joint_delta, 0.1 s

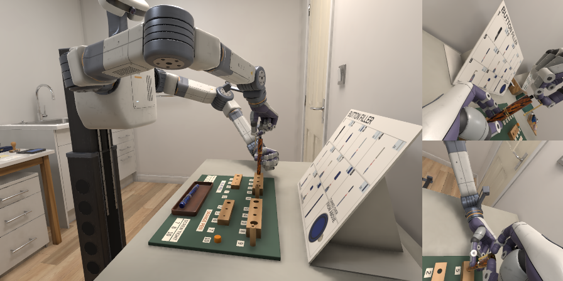R joints 97 26 -104 95 95 -42 7, 543 29 969, -7 2 -100, 47 88 -2, 3, tips 17 34 106, 18 58 108, 6 45 65, -10 41 58, -22 41 52. L joints 73 34 -122 73 44 50 124, 549 33 888, -39 -92 1, -92 39 8, 9, tips 15 -34 124, 23 -57 126, 6 -58 125, -10 -43 56, -22 -41 51. Torso joints 694. Base. Camera 570 -825 1121, -22 96 -18, 97 22 -3

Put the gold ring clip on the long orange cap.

R484495518463549478454497t500503498i501497498m500500500r500500500l501499500 L500501500502500499500491t503476490i498513495m500510495r500500500l500500500 B500500500
